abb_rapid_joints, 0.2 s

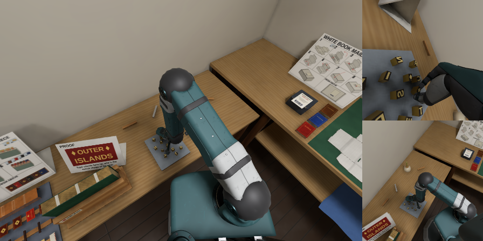R joints -33 61 120 -42 -27, 452 251 39, 24 -17 -96, 59 81 0, 6, tips 15 31 125, 15 61 125, 6 44 73. Torso joints 785. Base. Head -2 58. Camera 9 171 923, 53 -2 -85, -3 -100 0
MoveAbsJ [-32.8,61.4,120.3,-41.9,-26.8], vmax, fine, tool0;
g_MoveTo 6.1;
Set_thumb [14.9,31.3,124.8];
Set_index [15.4,61.1,125.5];
Set_middle [6.2,43.8,72.9];
Set_torso [785.2];
Set_base [0.0,0.0,0.0];
Set_head [-1.9,57.9];

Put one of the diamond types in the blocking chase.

MoveAbsJ [-33.4,62.8,121.6,-48.0,-38.0], vmax, fine, tool0;
g_MoveTo 4.1;
Set_thumb [14.9,32.5,124.5];
Set_index [15.3,59.7,125.5];
Set_middle [6.2,43.6,72.3];
